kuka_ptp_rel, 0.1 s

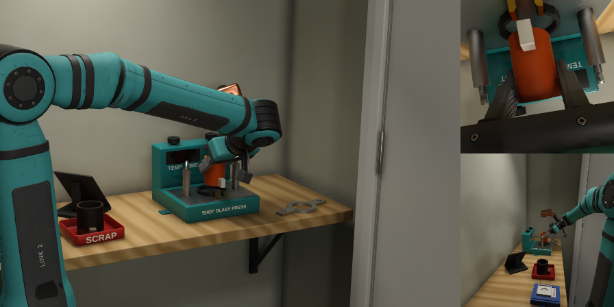R joints 33 -11 119 55 76 -103, 564 -115 109, 48 64 -60, -80 60 0, 42. Camera -1045 -707 573, 92 31 -25, 33 -94 2

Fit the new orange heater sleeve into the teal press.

GRIP(39.2)
